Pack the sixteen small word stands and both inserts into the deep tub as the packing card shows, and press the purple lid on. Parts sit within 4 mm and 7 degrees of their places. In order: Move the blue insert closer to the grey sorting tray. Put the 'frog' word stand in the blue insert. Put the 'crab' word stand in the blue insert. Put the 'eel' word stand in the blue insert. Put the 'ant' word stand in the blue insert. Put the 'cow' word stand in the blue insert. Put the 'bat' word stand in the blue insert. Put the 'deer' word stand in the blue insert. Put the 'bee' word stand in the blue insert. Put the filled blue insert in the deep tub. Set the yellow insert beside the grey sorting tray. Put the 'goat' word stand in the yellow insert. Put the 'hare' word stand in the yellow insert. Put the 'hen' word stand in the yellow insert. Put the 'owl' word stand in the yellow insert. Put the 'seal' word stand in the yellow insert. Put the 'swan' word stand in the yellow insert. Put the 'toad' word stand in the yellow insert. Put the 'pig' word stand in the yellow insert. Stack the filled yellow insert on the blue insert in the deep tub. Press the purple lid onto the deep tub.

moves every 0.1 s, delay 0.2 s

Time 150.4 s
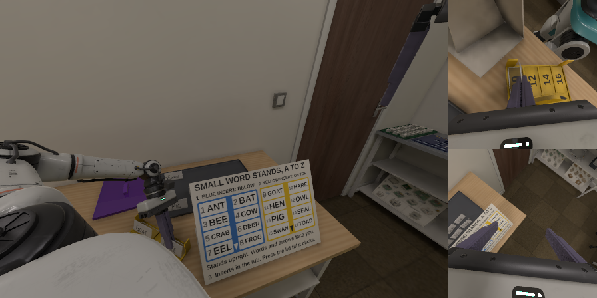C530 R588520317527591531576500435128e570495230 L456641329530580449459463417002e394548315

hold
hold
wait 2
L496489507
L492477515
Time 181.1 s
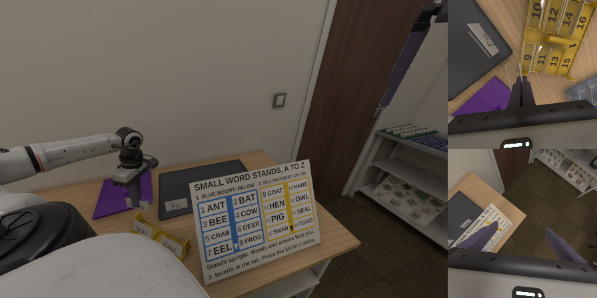C530 R588520317527591531576500435128e570495230 L417624352488598487482485403002e385547298

L488502443490509500500e490496466
L488502443490509499500e492492467
L488501445490509499500e494483468
L489501449490509499500e496477473
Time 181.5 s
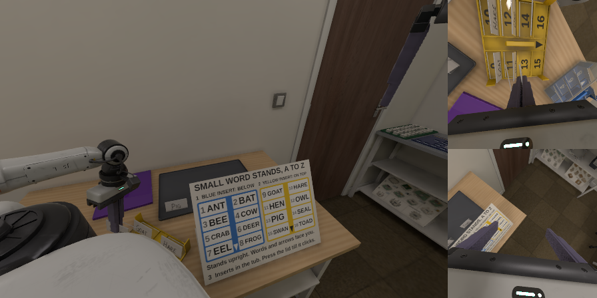C530 R588520317527591531576500435128e570495230 L413625331485596477470474408002e382546287

L492500462493507499500e499481481
L495500476495504499500e500486489
L497500488e501492496
Le501496501
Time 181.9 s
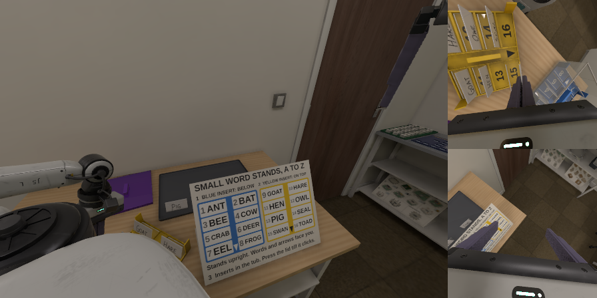C530 R588521317527591531576500435128e570495230 L409625311483593468459464416002e380538275

hold
hold
hold
hold
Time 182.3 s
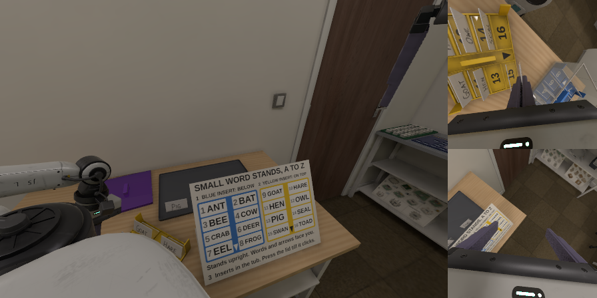C530 R588520317527591531576500435128e570495230 L408625309484593467458463417002e380536274

L501506499
L501513499500500501500
L500519501
L498524502e500507509
L497526501e500510507
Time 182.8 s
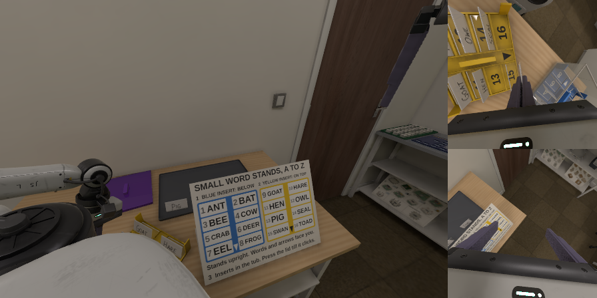C530 R588520317527591531576500435128e570495230 L408628309483593466459462417002e380536275

L498524501e500509507
L499517501
L500511500501500500522
L500505500
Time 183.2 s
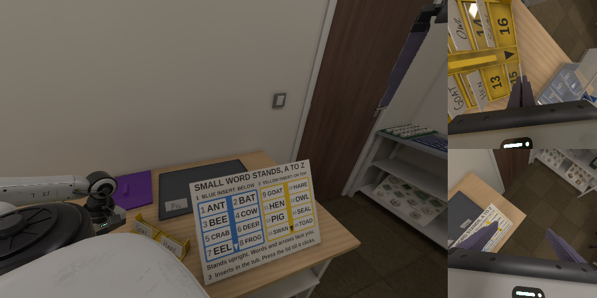C530 R588520317527591531576500435128e570495230 L408639310483593466459462417002e380539280

L500501500
hold
hold
hold
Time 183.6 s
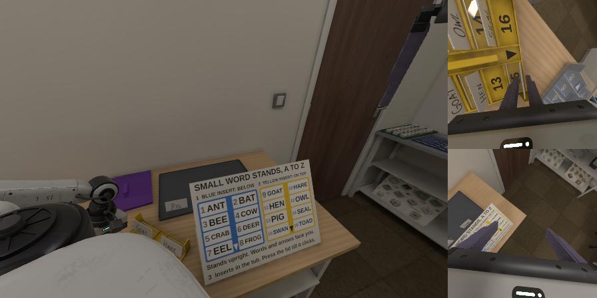C530 R588520317527591531576500435128e570495230 L407642310483593467459463417024e380540281

L502488504
L505476509
L509469513500499499500e500498499
L514468518500497498500
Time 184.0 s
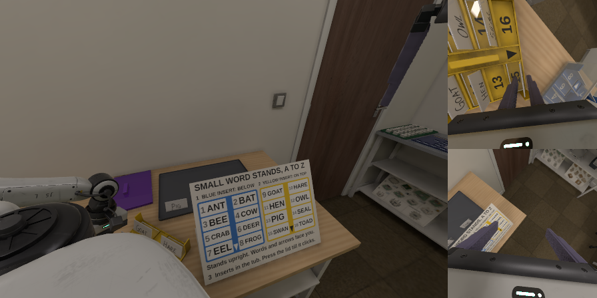C530 R588520317527591531576500435128e570495230 L408638311483593467459463417024e381539281

L524477527501494497500
L533488534502491495500e505509528
L539496538502489493500e507514531
L540501538503488493500e510513533
